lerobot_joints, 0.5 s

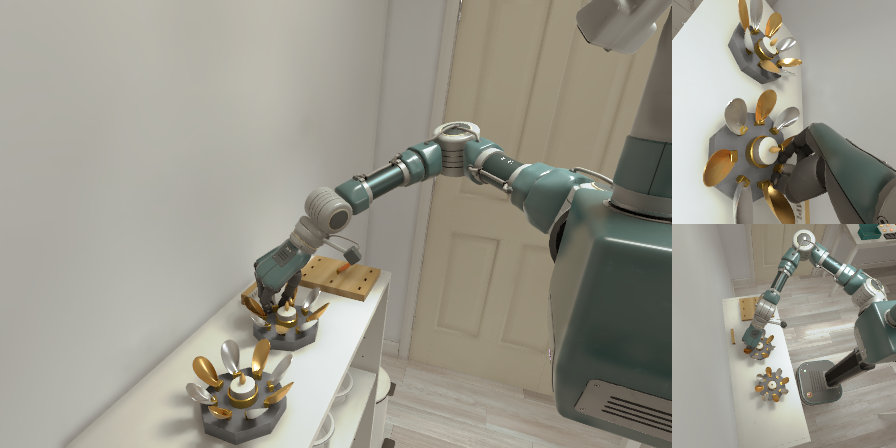R joints 102 46 -117 105 80 -36 -8, 569 -98 38, 25 -19 -95, 40 91 -8, 6, tips 17 32 124, 17 61 125, 6 45 63, -10 43 56, -22 42 51. Torso joints 848. Camera 192 500 490, 37 -86 -36, -91 -41 6
{"j1.pos": 102.5, "j2.pos": 46.2, "j3.pos": -116.9, "j4.pos": 105.1, "j5.pos": 79.7, "j6.pos": -36.2, "j7.pos": -8.2, "grip.pos": 6, "thumb_x.pos": 17.0, "thumb_y.pos": 32.3, "thumb_z.pos": 123.8, "index_x.pos": 16.9, "index_y.pos": 61.1, "index_z.pos": 124.6, "middle_x.pos": 6.1, "middle_y.pos": 45.2, "middle_z.pos": 63.2, "ring_x.pos": -10.3, "ring_y.pos": 42.9, "ring_z.pos": 55.7, "little_x.pos": -21.8, "little_y.pos": 41.5, "little_z.pos": 50.7, "t1.pos": 847.6}

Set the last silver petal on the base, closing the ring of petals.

{"j1.pos": 103.0, "j2.pos": 46.3, "j3.pos": -116.7, "j4.pos": 106.1, "j5.pos": 79.2, "j6.pos": -36.8, "j7.pos": -7.0, "grip.pos": 8, "thumb_x.pos": 15.0, "thumb_y.pos": 32.3, "thumb_z.pos": 124.2, "index_x.pos": 14.8, "index_y.pos": 63.1, "index_z.pos": 124.9, "middle_x.pos": 6.1, "middle_y.pos": 43.2, "middle_z.pos": 74.2, "ring_x.pos": -10.3, "ring_y.pos": 39.9, "ring_z.pos": 65.7, "little_x.pos": -20.8, "little_y.pos": 39.5, "little_z.pos": 58.7, "t1.pos": 847.6}
